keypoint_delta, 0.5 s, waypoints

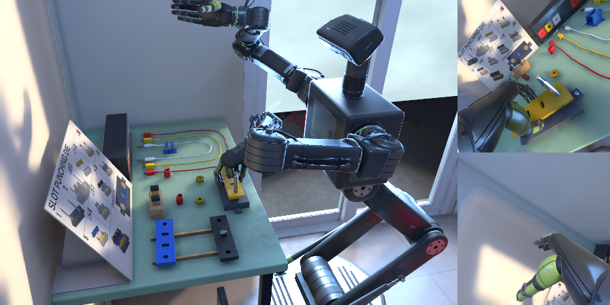R -116 251 1210, -72 -17 -67, -68 -2 73, 96, tips 15 -12 123, 21 106 124, 4 106 125, -13 107 122, -28 104 102. L 13 759 1070, -2 100 -6, 98 4 21, 44, tips 15 -20 124, 23 -79 125, 6 -79 125, -10 -43 56, -22 -42 51. Camera 815, 0 52 85, 100 0 0

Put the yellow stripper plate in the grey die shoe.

R501500500 L500506500486500497514500503t504459484i498521496m499520494r500500500l500500500
